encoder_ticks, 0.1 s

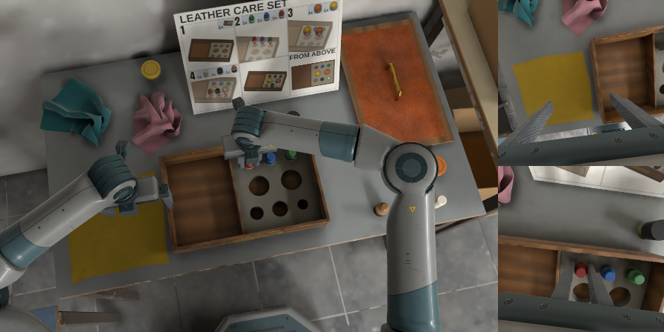R joints 104 15 -105 84 -76 80 -114, 650 -28 40, 0 0 -100, 0 -100 0, 29. L joints 107 48 -91 110 105 -97 64, 549 251 134, 0 0 -100, 0 -100 0, 128. Torso joints 517. Base. Camera 265 48 1264, 29 -6 -95, -17 -99 1
3233,2220,855,3007,1188,2964,754,29,3268,2591,1016,3304,3243,943,2772,128,517,0,0,2048

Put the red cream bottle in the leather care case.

3232,2220,855,3007,1187,2964,754,42,3268,2591,1017,3304,3243,942,2772,128,517,0,0,2048
